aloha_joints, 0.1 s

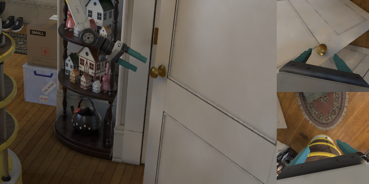R joints -20 -2 -7 136 -12 49 22, 379 -114 1020, 0 0 -100, 0 -100 0, 110. L joints 23 44 -14 107 -151 40 42, 637 616 906, 52 72 -45, -70 6 -71, 88. Camera 2084 -645 1686, -68 60 -43, 63 77 8
[0.409, 0.772, -0.238, 1.867, -2.637, 0.701, 0.726, 0.80, -0.355, -0.027, -0.121, 2.368, -0.214, 0.849, 0.381, 1.00]

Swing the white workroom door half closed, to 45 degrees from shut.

[0.385, 0.724, -0.236, 1.944, -2.622, 0.730, 0.721, 0.80, -0.354, -0.027, -0.121, 2.368, -0.214, 0.848, 0.380, 1.00]
